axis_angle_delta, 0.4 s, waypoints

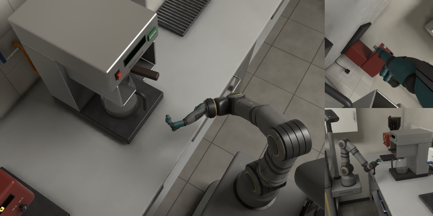R 420 -20 181, 99 11 -4, -11 99 8, 0, tips 54 81 67, 19 68 88, 4 71 93. Camera 125 445 1238, 27 -38 -88, -84 -54 -2

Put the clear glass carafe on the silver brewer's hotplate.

done
